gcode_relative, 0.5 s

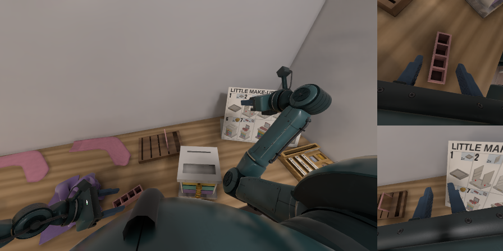R 464 -364 304, 84 6 -55, 7 -100 0, 29. L 320 200 55, 25 -64 -72, -93 -37 0, 64. Base. Head -15 44. Camera 109 -21 588, 70 -19 -69, -26 -97 0

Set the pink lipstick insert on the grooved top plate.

T2 G91 G1 X7.8 Y-20.1 Z-23.5 A0.3 B-0.1 C0.0 S63.8
